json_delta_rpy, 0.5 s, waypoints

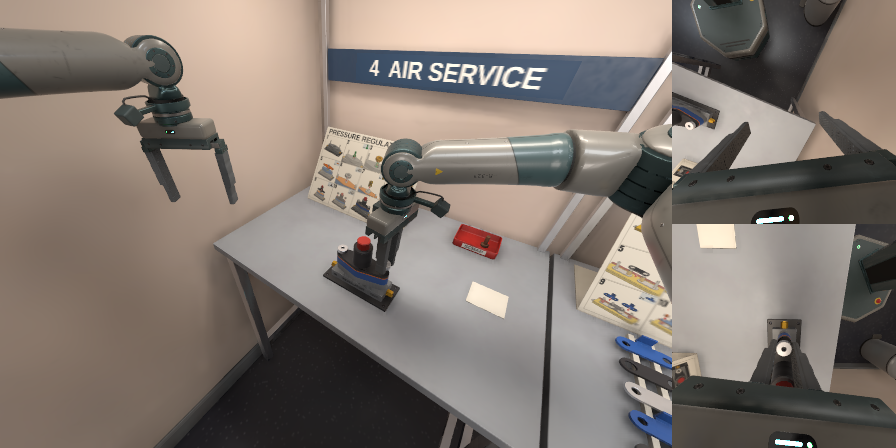R 570 -84 965, 0 0 -100, -77 64 0, 27. L 611 344 1112, 0 0 -100, 0 100 0, 128. Base. Camera 143 7 1404, 80 5 -60, 7 -100 0

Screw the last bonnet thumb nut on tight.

{"right": {"position": {"x": -0.2, "y": 0.4, "z": -12.1}, "rotation": {"roll": 0.0, "pitch": -0.2, "yaw": 0.2}, "grip": 0.13}}
